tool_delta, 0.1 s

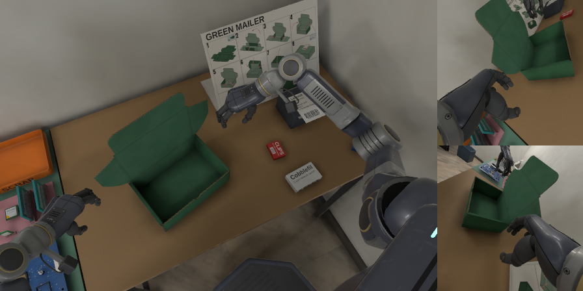R 44 748 485, -20 98 -5, -95 -21 -25, 52, tips 15 13 124, 24 80 125, 6 81 125, -10 41 67, -21 39 59. L -340 745 197, 5 98 18, -28 19 -94, 53, tips 15 -13 124, 24 -81 125, 6 -81 125, -10 -40 66, -21 -39 60. Base. Camera 883, -1 88 47, 100 1 0

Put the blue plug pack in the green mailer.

R499500501500500500501t500500500i500500500m500500500r500500500l500500500 L500499501500500500501t500500500i500500500m500500500r500500501l500500500 B475507486
